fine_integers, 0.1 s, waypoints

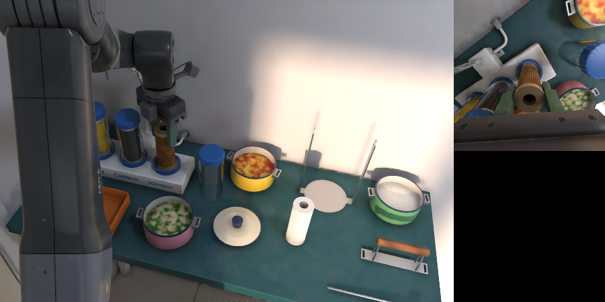R 587 60 940, 0 0 -100, -50 -87 0, 43. Camera -82 -210 1602, 70 13 -70, 21 -98 4
58691,5962,93970,30332,-8132,-42,4329

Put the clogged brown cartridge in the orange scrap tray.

58689,5951,96581,30319,-8124,-14,3336
